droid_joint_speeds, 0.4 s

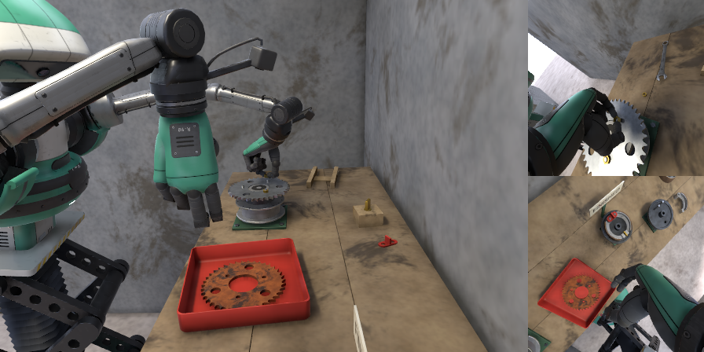R joints 114 74 -80 104 -77 110 -56, 449 -311 1059, 0 65 -76, -1 -76 -65, 39, tips 16 19 124, 24 74 125, 6 73 125, -10 40 66, -22 39 60. L joints 113 7 -117 52 108 -115 168, 563 139 923, 0 1 -100, 64 -77 0, 2, tips 18 -34 106, 18 -58 108, 7 -45 64, -10 -41 58, -22 -41 52. Torso joints 203. Base. Camera 496 -802 1249, 6 95 -32, 99 -9 -7

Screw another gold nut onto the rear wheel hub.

[0.00, 0.00, 0.00, 0.00, 0.00, 0.00, 0.00, 0.59, 0.000, 0.000, 0.000, 0.000, 0.000, 0.000, 0.000, 0.000, 0.000, 0.000, 0.000, 0.000, 0.000, 0.000, 0.000, -0.04, 0.00, -0.01, -0.02, -0.02, 0.03, -0.02, 1.00, -0.003, 0.002, 0.001, -0.001, 0.002, 0.000, 0.000, 0.000, 0.000, 0.000, 0.000, 0.000, -0.001, -0.002, 0.000, 0.000, 0.000, 0.000, 0.000]
